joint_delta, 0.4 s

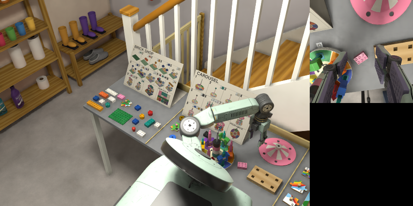R joints -46 115 83 90 65 97 -30, 744 -25 169, -1 0 -100, -28 -96 0, 52. Torso joints 570. Base. Camera -407 -286 1448, 59 45 -67, 56 -82 -6

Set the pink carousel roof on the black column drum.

R670463591321543475429500 B500500500
